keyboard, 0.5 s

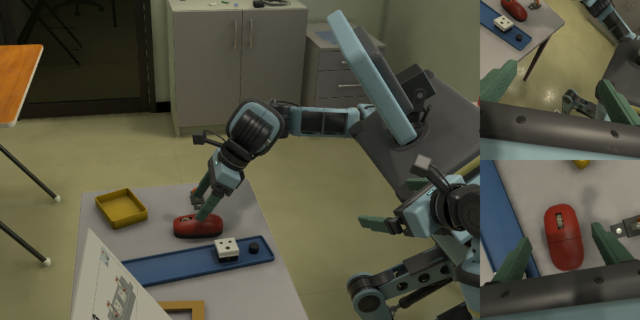R -70 658 986, -52 85 -6, -12 -1 99, 81. L 271 493 755, -41 48 78, 77 -27 57, 110. Camera 734, 1 48 88, 100 -3 0

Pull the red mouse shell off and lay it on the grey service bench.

R> a3 f23 x1
